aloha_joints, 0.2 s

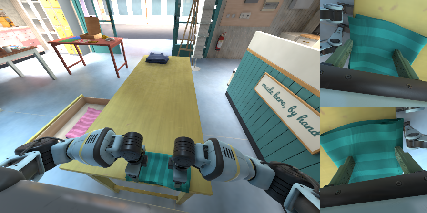R joints 72 21 -79 116 57 -100 -2, 328 -41 817, -4 0 -100, -100 0 4, 83. L joints 69 38 -76 126 57 -98 -8, 322 133 817, -4 0 -100, 100 0 -4, 83. Torso joints 449. Base. Head 9 43. Camera 170 12 1369, 72 11 -68, 15 -99 0
[1.206, 0.661, -1.333, 2.200, 1.003, -1.704, -0.135, 0.76, 1.252, 0.374, -1.384, 2.027, 0.989, -1.753, -0.029, 0.76, 0.449, 0.000, 0.000, 0.000, 0.149, 0.749]

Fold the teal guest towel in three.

[1.185, 0.673, -1.344, 2.246, 0.989, -1.714, -0.101, 0.76, 1.234, 0.371, -1.397, 2.065, 0.978, -1.767, 0.009, 0.76, 0.449, 0.000, 0.000, 0.000, 0.149, 0.749]
